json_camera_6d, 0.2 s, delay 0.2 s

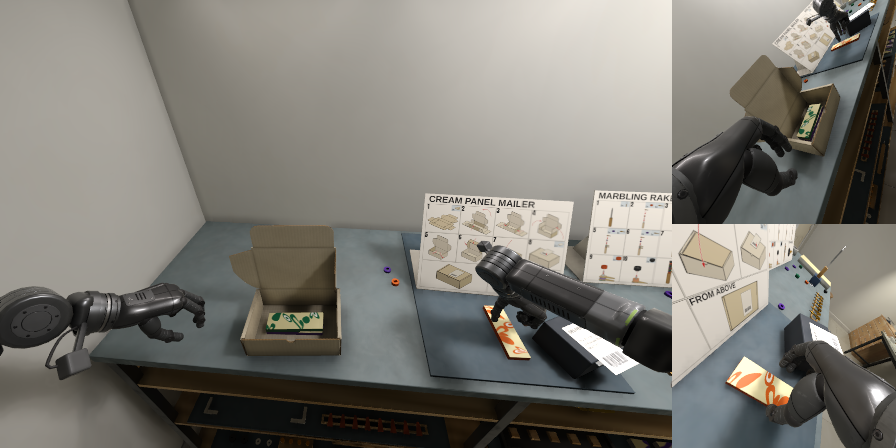R 454 246 671, 0 82 57, 100 3 -4, 58, tips 15 10 125, 24 84 125, 7 83 125, -10 40 66, -21 39 59. L -299 209 517, 14 72 68, -69 57 -45, 25, tips 15 -27 124, 24 -67 125, 6 -66 125, -10 -40 66, -22 -39 60. Base. Head 0 35. Camera 649, 0 -82 -57
{"right": {"position": [0.454, 0.246, 0.671], "rotation": [0.056, -0.573, 0.818, 0.998, 0.033, -0.045], "gripper": 0.058, "thumb": [0.015, 0.010, 0.125], "index": [0.024, 0.084, 0.125], "middle": [0.007, 0.083, 0.125], "ring": [-0.010, 0.040, 0.066], "little": [-0.021, 0.039, 0.059]}, "left": {"position": [-0.299, 0.209, 0.517], "rotation": [0.712, 0.405, -0.574, -0.687, 0.569, -0.452], "gripper": 0.025, "thumb": [0.015, -0.027, 0.124], "index": [0.024, -0.067, 0.125], "middle": [0.006, -0.066, 0.125], "ring": [-0.010, -0.040, 0.066], "little": [-0.022, -0.039, 0.060]}, "base": [0.000, 0.000, 0.000], "head": [0.001, 0.609]}

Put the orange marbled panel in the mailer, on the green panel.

{"right": {"position": [0.456, 0.278, 0.693], "rotation": [0.054, -0.576, 0.815, 0.999, 0.032, -0.043], "gripper": 0.059, "thumb": [0.015, 0.009, 0.125], "index": [0.024, 0.084, 0.125], "middle": [0.007, 0.084, 0.125], "ring": [-0.010, 0.040, 0.066], "little": [-0.021, 0.040, 0.059]}, "left": {"position": [-0.298, 0.209, 0.516], "rotation": [0.712, 0.405, -0.574, -0.687, 0.569, -0.451], "gripper": 0.025, "thumb": [0.015, -0.027, 0.124], "index": [0.023, -0.067, 0.125], "middle": [0.006, -0.067, 0.126], "ring": [-0.010, -0.041, 0.066], "little": [-0.021, -0.039, 0.059]}, "base": [0.000, 0.000, 0.000], "head": [0.000, 0.609]}
